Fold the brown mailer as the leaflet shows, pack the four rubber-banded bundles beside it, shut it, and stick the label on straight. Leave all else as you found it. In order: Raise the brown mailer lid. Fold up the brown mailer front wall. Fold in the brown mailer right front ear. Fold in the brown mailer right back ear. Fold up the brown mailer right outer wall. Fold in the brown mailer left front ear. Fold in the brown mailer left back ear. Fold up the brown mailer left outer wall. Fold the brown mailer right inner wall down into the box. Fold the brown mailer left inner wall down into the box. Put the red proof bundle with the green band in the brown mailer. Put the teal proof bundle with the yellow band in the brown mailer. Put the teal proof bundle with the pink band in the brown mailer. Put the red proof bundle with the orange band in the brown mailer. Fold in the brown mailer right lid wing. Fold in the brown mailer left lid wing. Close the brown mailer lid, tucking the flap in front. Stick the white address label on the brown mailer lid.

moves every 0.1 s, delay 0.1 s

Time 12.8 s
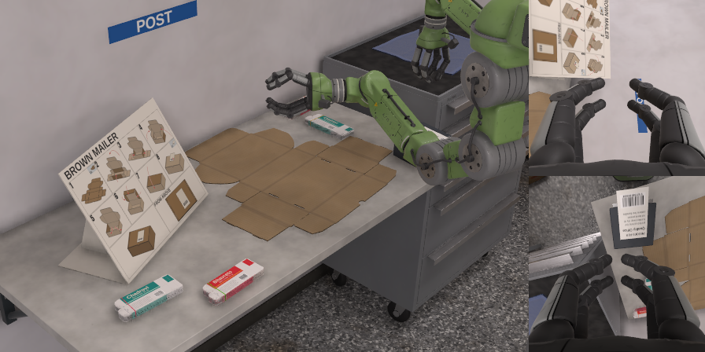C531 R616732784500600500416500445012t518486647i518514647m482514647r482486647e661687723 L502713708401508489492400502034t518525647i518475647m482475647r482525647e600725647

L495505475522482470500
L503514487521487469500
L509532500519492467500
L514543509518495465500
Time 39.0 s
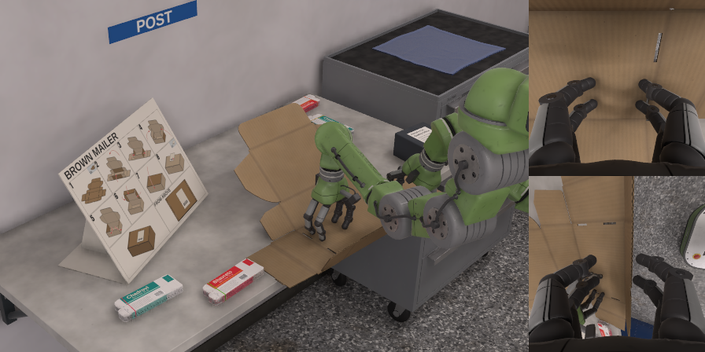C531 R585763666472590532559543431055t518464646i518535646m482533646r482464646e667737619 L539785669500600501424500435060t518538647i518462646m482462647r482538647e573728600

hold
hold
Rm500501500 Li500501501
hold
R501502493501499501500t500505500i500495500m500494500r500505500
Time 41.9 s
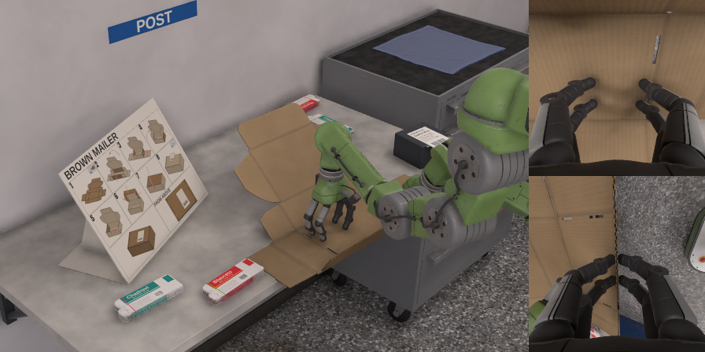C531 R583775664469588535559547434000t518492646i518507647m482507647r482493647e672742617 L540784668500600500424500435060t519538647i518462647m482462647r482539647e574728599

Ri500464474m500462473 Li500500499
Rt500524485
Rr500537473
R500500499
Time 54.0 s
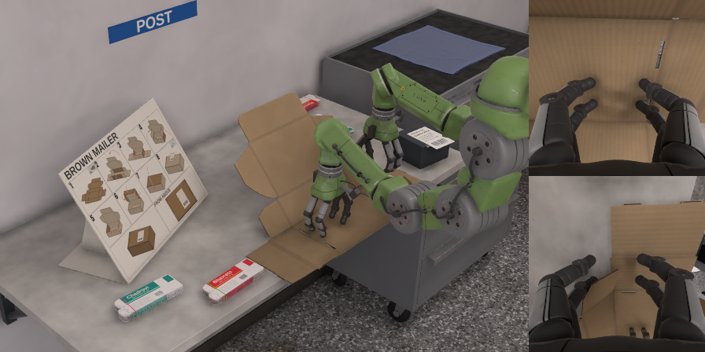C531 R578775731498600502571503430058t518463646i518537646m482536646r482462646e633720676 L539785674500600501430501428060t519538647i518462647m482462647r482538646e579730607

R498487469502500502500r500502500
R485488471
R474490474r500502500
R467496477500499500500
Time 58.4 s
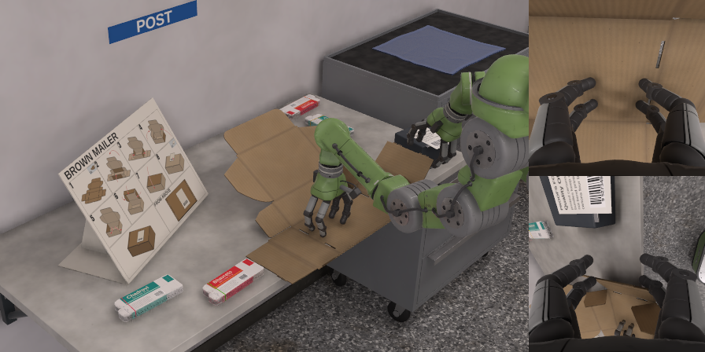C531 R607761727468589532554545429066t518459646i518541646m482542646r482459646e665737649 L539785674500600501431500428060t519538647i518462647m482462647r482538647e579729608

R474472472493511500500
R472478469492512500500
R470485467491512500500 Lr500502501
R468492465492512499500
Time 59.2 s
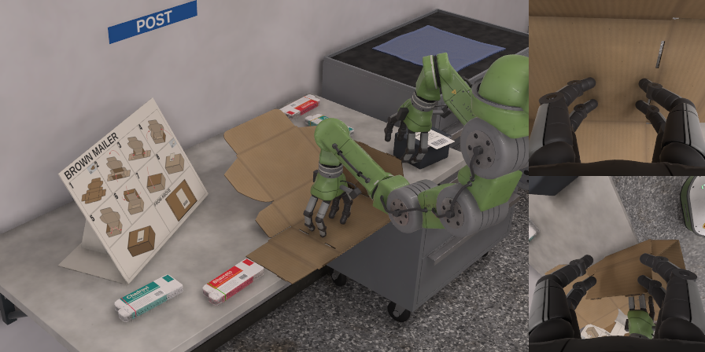C531 R585748703478595523528528408066t518459646i518541646m482540646r482459646e652729651 L539785674500600501431500428060t519538647i518462647m482462647r482538647e579729608

R523496526504492502500m500500501 Li500499501
R535499538507488502500
R537506540509486502500
R535516538509486501500m500501500 Lr500503501
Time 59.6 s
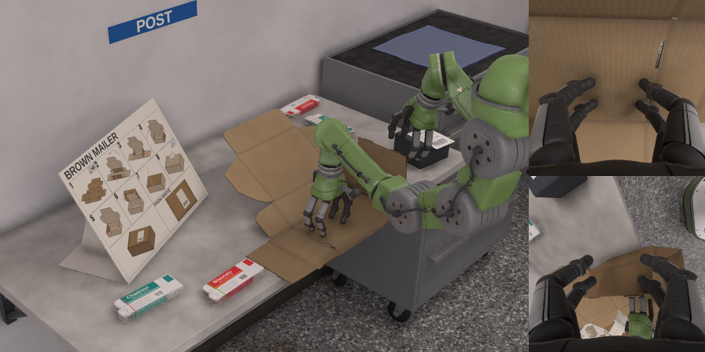C531 R591748710475594524535532412066t518459646i518541646m482540647r482459646e656729651 L539785674500600501431501428061t519538647i518461647m482462647r482538647e579730608

R530521533508487500500
R518516520506492499500
R507506507
hold
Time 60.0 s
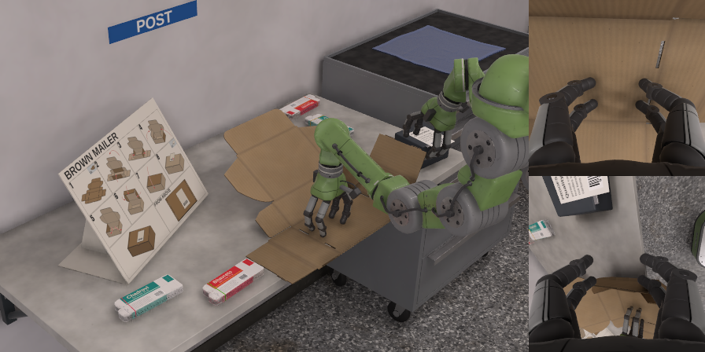C531 R603754723469591529549541423066t518459646i518541646m482541647r482459646e663734651 L539785674500600501431500428060t519538647i518462647m482462647r482538647e579730608

hold
hold
hold
hold
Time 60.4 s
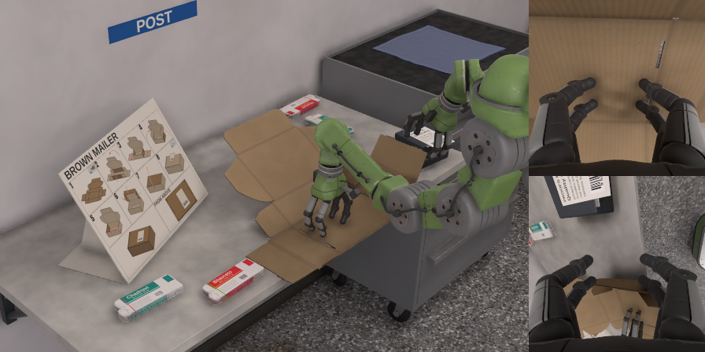C531 R603755723470591530549542423066t518459646i518541646m482541647r482459646e663734651 L539785674500600501431501428060t519538647i518462647m482462647r482538647e579730608

R499499499
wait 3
R513494491499501501500t500505500i500495500m500495499r500505500
R524486484498504502500
R518476484497510503500t500505500i500495500m500495500r500505500
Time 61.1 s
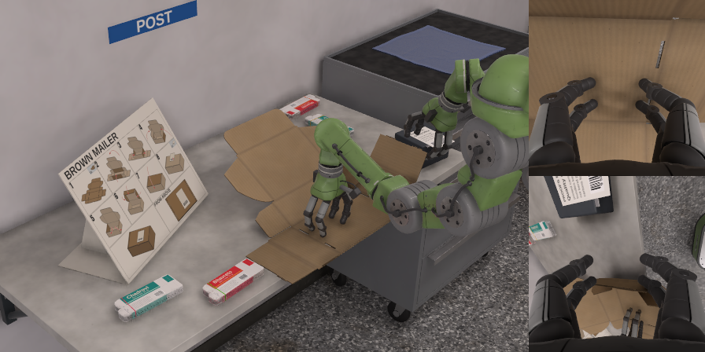C531 R605754722469591529548541423064t518460646i518540646m482540647r482460646e664734649 L539785674500600501431501428060t519538647i518462647m482462647r482538647e579730608

R502469490495514504500t500504500i500495500m500495500r500505500
R488471492494513502500t500507499i500490499m500489499r500511499
R480479490493508500500t500501500i500498500m500498500r500502500
R472493487493499495500t500506500i500492499m500492499r500508499
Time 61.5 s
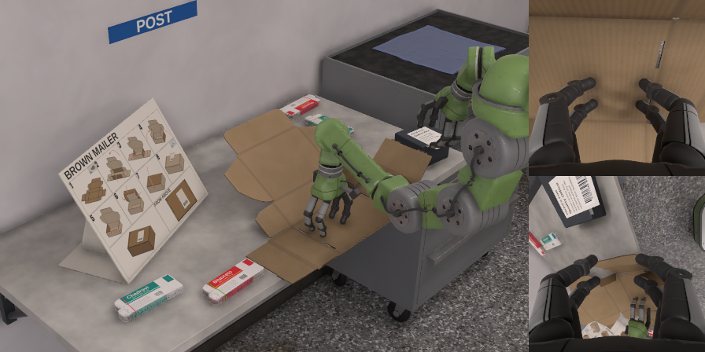C531 R608743717470591529533539414050t518467646i518533646m482532646r482467646e664730649 L539785674500600501431501428060t519538647i518462647m482462647r482538647e579730608

R465505485494492492500t500499501i500503501m500503501r500497501
R460512484494487489500
R459513483493486489500
R458513483493485489500m500502500r500498500
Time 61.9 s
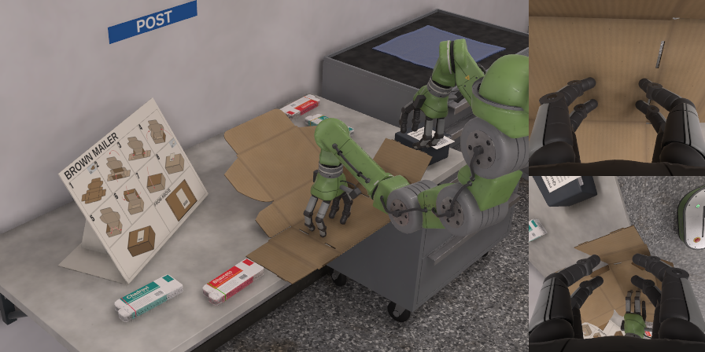C531 R594743711478596518543526414047t518468647i518531647m482531647r482469647e655724654 L539785674500600501431500428060t519538647i518462647m482462647r482538647e579730608

R459514482493485489500
R460516483494486490500
R462519484494487491500
R470527487496490493500
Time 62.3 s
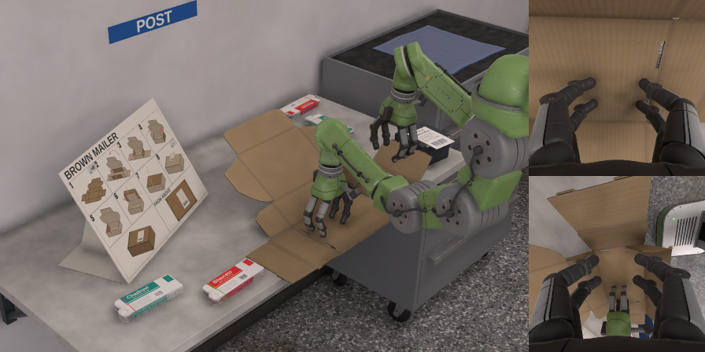C531 R578750704492600506563509423049t518468647i518533647m482533647r482467647e641716659 L539785674500600501431501428060t519538647i518462647m482462647r482538647e579730608

R479537491497493495500
R489548494 Li500499500
R495553496
R499553498500500501500
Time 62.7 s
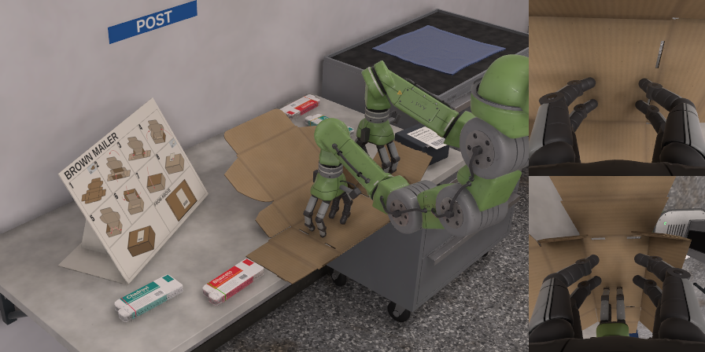C531 R568764700501600500572499430049t518468647i518533647m482533647r482467647e632719661 L539785674500600501431501428061t519538647i518462647m482462647r482538647e579730608

R499548499
R500538499
R500527499 Lr500503501
R500514500
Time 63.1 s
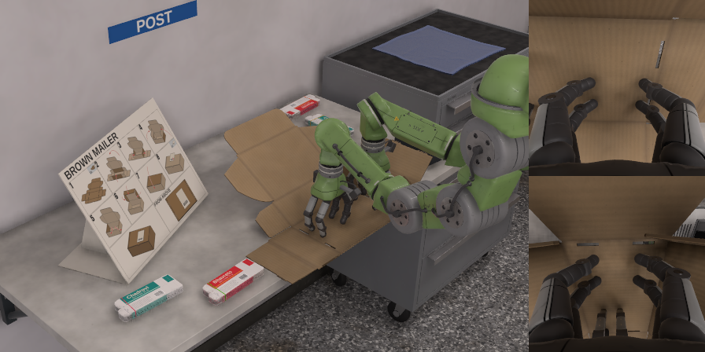C531 R568783699501600500572499431049t518468647i518533647m482533647r482467647e633727660 L539785674499600501431500428061t519538647i518462646m482462647r482538647e579730607

Ri500499500 Li500500501
R502508500
hold
Ri500498500 L501504498
Rr500498500 L501486497
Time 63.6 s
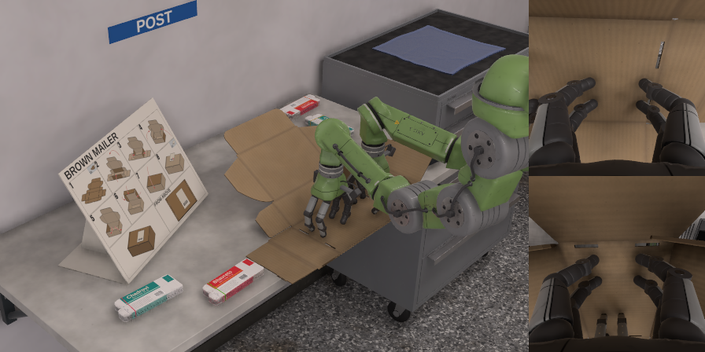C531 R567785699500600500572500431051t518468647i518534646m482534646r482468646e633728660 L539785674499600501431500428061t519538647i518461646m482462647r482539647e579730608

Rt500499500r500498501 L501467496499502500500
Rr500497501 L500458492500508503500r500499500
Rt500498500i500496501m500497501 L502465484500514505500r500498499
Rr500496501 L503475475499521508500
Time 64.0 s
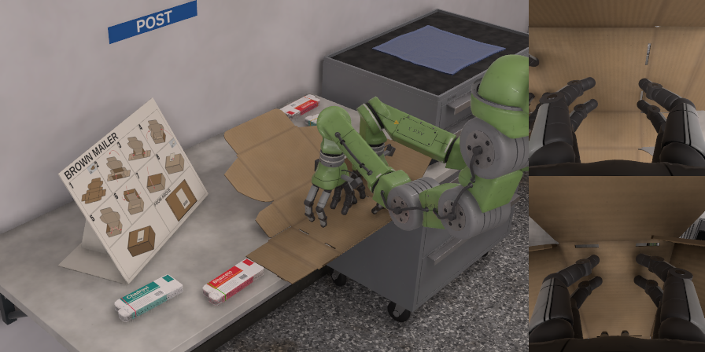C531 R567785699500600500572500431051t518468647i518535646m482534646r482469646e633728660 L539775672498600501427499431061t519538647i518461647m482462647r482541647e580727607

L502480471499525510500i500501499r500498499
Ri500496500r500496501 L502484468499527511500r500499500
Rt500501500 L502485468499528511500
Rr500496501 L502485468499528511500
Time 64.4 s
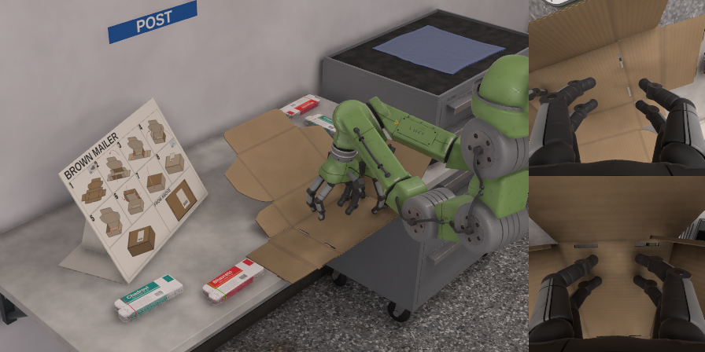C531 R567785699500600500572499431051t518466647i518534647m482533647r482468646e633728660 L540766661485599503410488458060t519538647i518462646m482462647r482538646e586729596

Ri500496500 L502485468499528511500
Rm500497500 L502489468499528511500
L502493468499528511500
Rr500495501 L502498468499528510500
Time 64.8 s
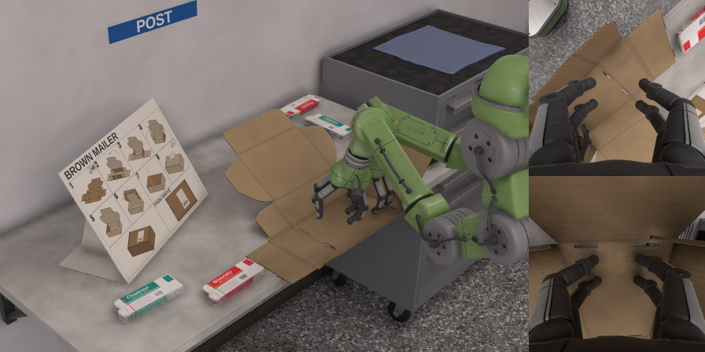C531 R567785699500600499572499431050t518467647i518534647m482533647r482468646e633728660 L540760647473595512404473497060t519538647i518462646m482462647r482538647e595732581

L502503467499527510500
Ri500496500 L502508468499527511500
L501511468499527511500
Rr500495502 L500513470499526510500
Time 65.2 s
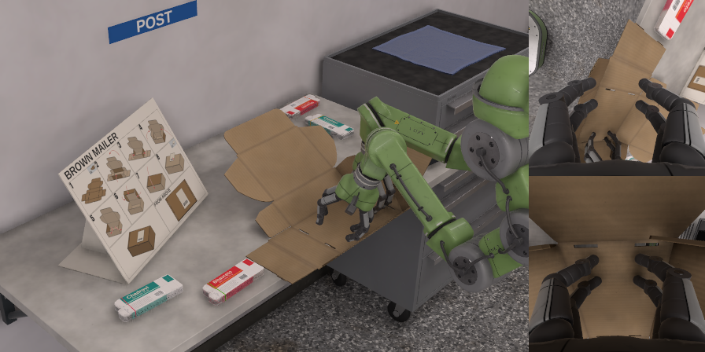C531 R567785699500600500572500431050t518467647i518533647m482533647r482467646e633728660 L541760634465591524415459534060t519538647i518462646m482462647r482538647e606735564

Ri500496500 L498515475500524509500
Rm500498500 L492521491500516507500
Ri500496500 L485527507500507504500
L481527516500502501500
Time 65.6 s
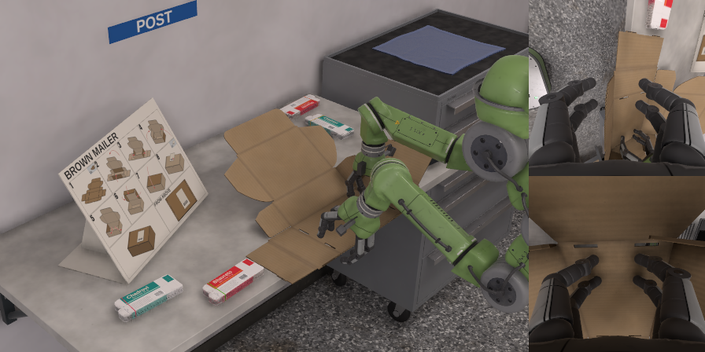C531 R568785699500600500572500431049t518467647i518533647m482533647r482467647e633728660 L540766625464586535437450559060t519538647i518462646m482462647r482538647e617737554

L481522518
Rr500495501 L480507520
L479492523499500500500
Rr500494501 L480486527497500498500
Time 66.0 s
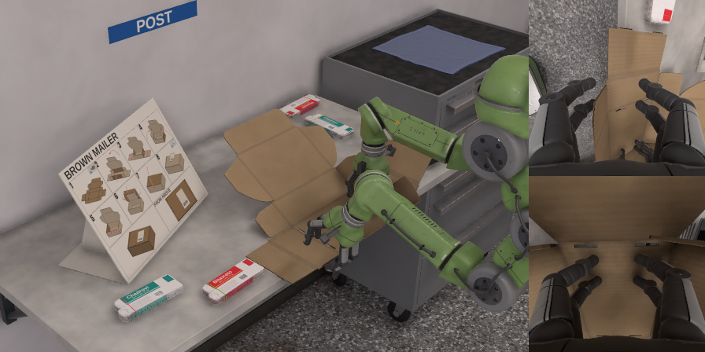C531 R567785699500600500572500431049t518467647i518533646m482533647r482468647e634728660 L532775632464586536438449560060t519538647i518462646m482462647r482538647e611740560

L483487531495500495500
Ri500497500m500499500 L489491532492500491500
L497493532489500488500
Ri500498501 L507493530487500487500m500503500
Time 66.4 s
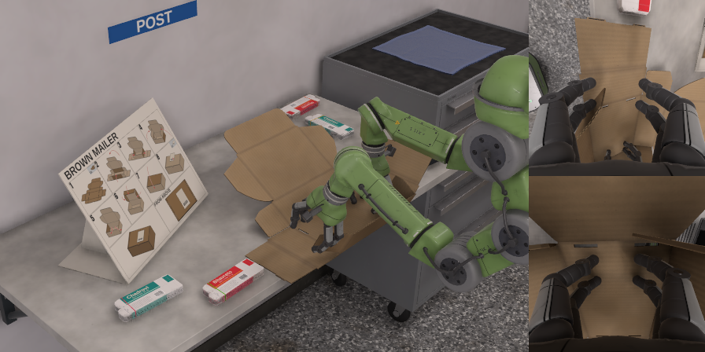C531 R567785699500600500572500430049t518467647i518532646m482532646r482467647e633728660 L526770643470591530435458563060t519538647i518462646m482460647r482538647e596737574

Rm500500501 L517493528487500487500
L526497525489499488500
Rr500494501 L532502523490499489500
L536509517491500491500
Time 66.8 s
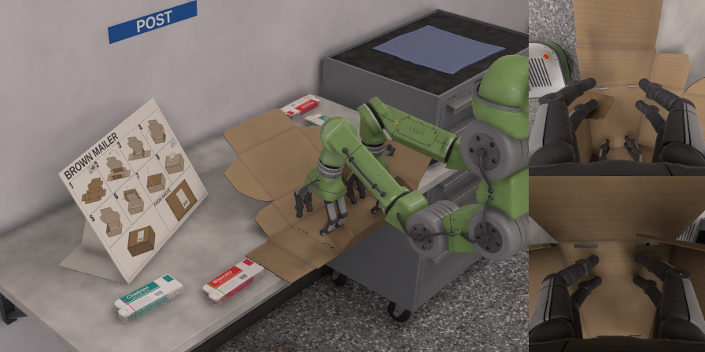C531 R567785699500600500572500431050t518467647i518533647m482533647r482467647e633728660 L532768654487598513429482568060t519538647i518462646m482462647r482538647e586729589

Re502505499 L535514511493500492500m500501499e504493510
Ri500498500 L529517504496500495500m500500499
L519513500
L494498497502500502500m500498500
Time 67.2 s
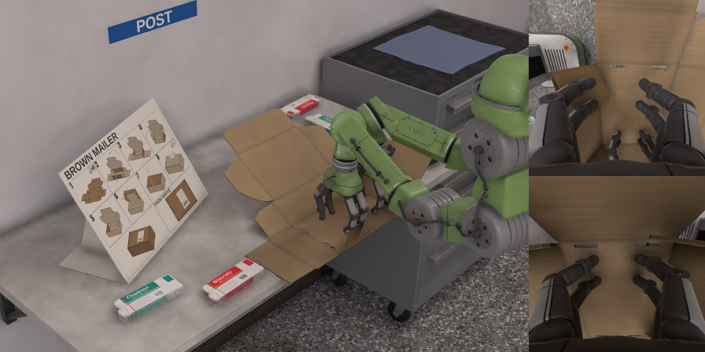C531 R567785699500600500572500431049t518467647i518533647m482532647r482467647e633728660 L546773659498600502428497569060t519538647i518462646m482464646r482538647e587726594

L469482494505500505500
Rm500501500 L458479484508500508500m500498501
L462486473511500511500
L472495467512500513500
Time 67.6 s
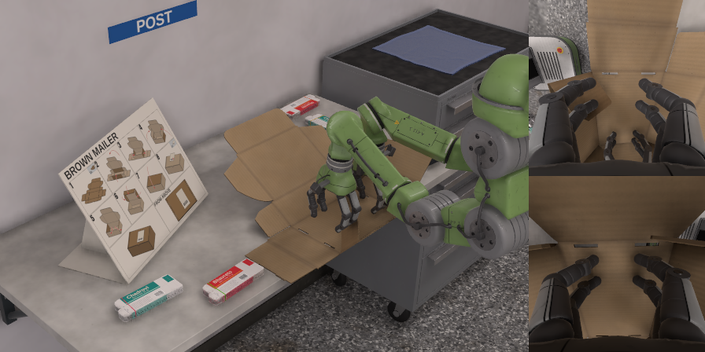C531 R567785699500600500572500431049t518467647i518533647m482532647r482467646e633728660 L537769656492599508429488569060t519538647i518462646m482463646r482538647e586727591

L483499469512500513500
L492501480508500509500
Rr500494501
hold
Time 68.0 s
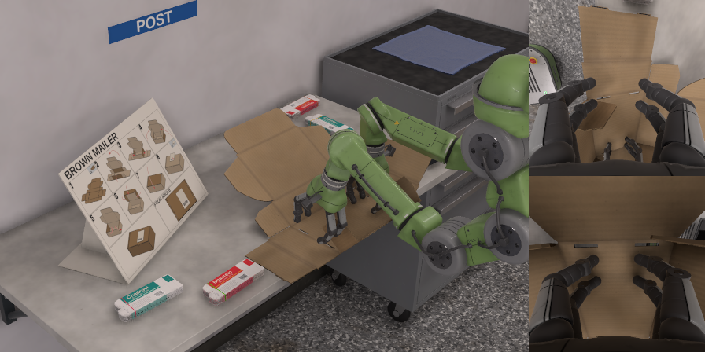C531 R567785699500600500572500431049t518467647i518532646m482532646r482467646e633728660 L529767645476594524433466566060t519538647i518462646m482462647r482538647e593734577

Ri500499501m500502501
Ri500499501
Ri500499501
L501500501
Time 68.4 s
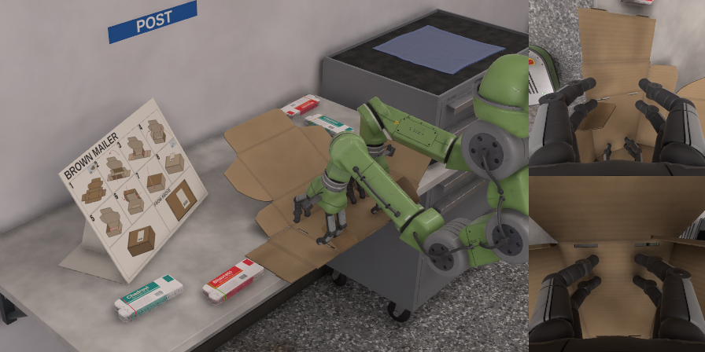C531 R567785699500600500572500431049t518467647i518533646m482533646r482467646e633728660 L528767645475594524433466565060t519538647i518462646m482462647r482538647e594734577

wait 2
Rr500495502
Ri500499501m500502501
hold
L488501505497500497500
Ri500499500 L467503512493500492500
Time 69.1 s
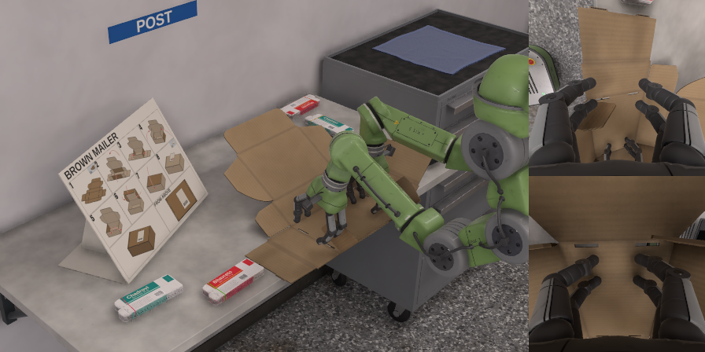C531 R567785699500600500572500431050t518467647i518533647m482533647r482467647e633728660 L528768645475594524433466565060t519538647i518462646m482462647r482538647e594734577

Rr500495501 L451503517489500489500
Rm500503500 L446502518488500488500
L449503518489500489500
L454508517491500491500
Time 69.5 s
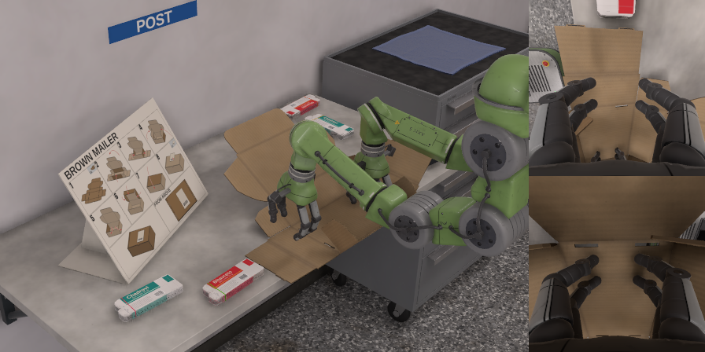C531 R567785699500600500572500431050t518467647i518533647m482533647r482467647e633728660 L512769650489599511429485569060t519538647i518462646m482462647r482538647e574724593

Rr500494501 L462515517493500493500
L471526519496500496500
L485531521
Rr500494501 L506524519500500501500
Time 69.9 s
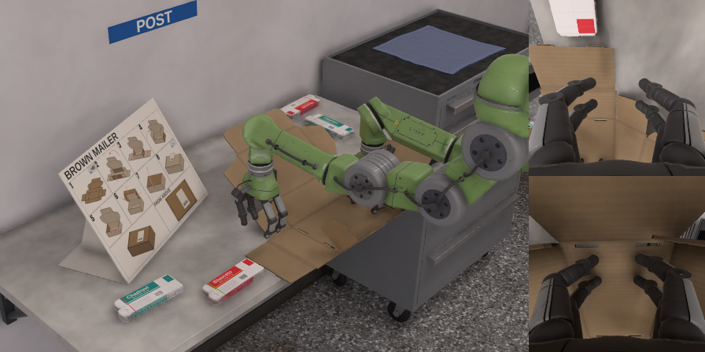C531 R567785699500600500572500431050t518467647i518534646m482534646r482467647e634728660 L496776657501600500428501570060t519538647i518462646m482462647r482538647e554710608

Rm500501501 L521508513
L526492500501500502500
Ri500498501r500493501 L525481489502500502500
L526480484
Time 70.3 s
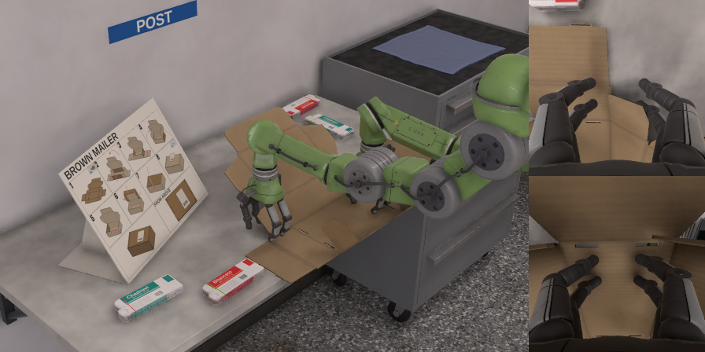C531 R567785699500600500572500431050t518467647i518534646m482534646r482467646e633728660 L501780662500600500428500570060t519538647i518462646m482462647r482539647e557713610

Rm500501501 L529483487502501501500
L530484496502501502500r500498500
L530485507502500502500
L527487519501500501500r500498500
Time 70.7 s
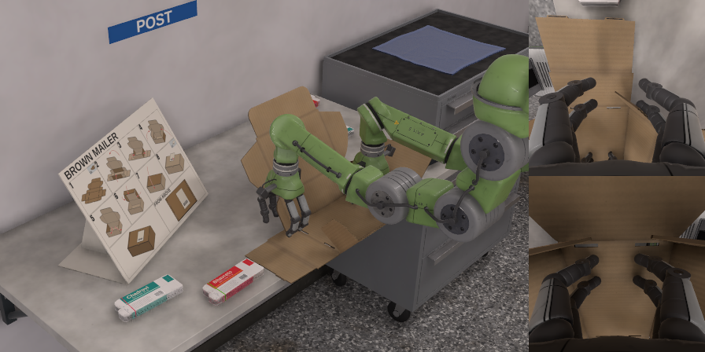C531 R567785699500600500572500431049t518467647i518533647m482533647r482467646e633728660 L512772657497600504429495570060t519538647i518462646m482462647r482539647e568719601

L524492529
L521499535500501500500
Rm500502501 L519507536
L515515534
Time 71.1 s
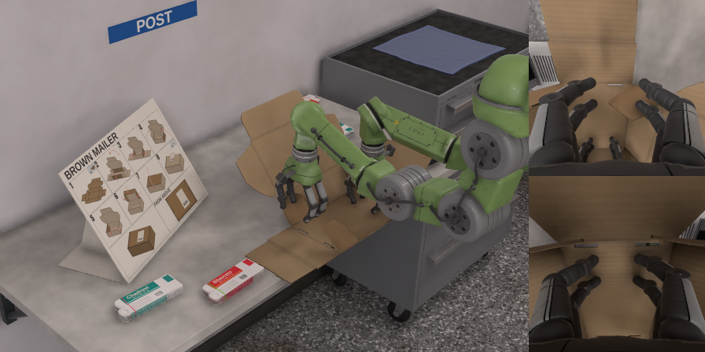C531 R567785699500600500572500431049t518467647i518533647m482533647r482466646e633728660 L522769668496600504429494570060t519538647i518462646m482462647r482538647e572719606

Rr500495502 L510519530
Ri500500501m500502501 L504520523
L500513512
Rr500495501 L498494491
